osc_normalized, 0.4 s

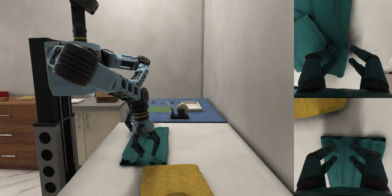R 382 -207 826, 15 0 -99, -99 0 -15, 30, tips 18 -23 131, 19 23 131, -19 23 131, -19 -23 131. L 280 126 815, 5 0 -100, -100 0 -5, 30, tips 19 23 131, 19 -23 131, -19 -23 131, -19 23 131. Base. Camera 476 -994 1173, -11 98 -17, 99 11 -3

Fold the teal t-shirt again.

[0.027, 0.019, 0.185, -0.005, 0.098, 0.092, 0.45, 0.000, 0.000, 0.000, 0.000, 0.000, 0.000, 0.000, 0.000, 0.000, 0.000, 0.000, 0.000, -0.003, -0.030, 0.152, -0.002, 0.048, -0.070, 0.47, 0.000, 0.000, 0.000, 0.000, 0.000, 0.000, 0.000, 0.000, 0.000, 0.000, 0.000, 0.000, 0.000, 0.000, 0.000]
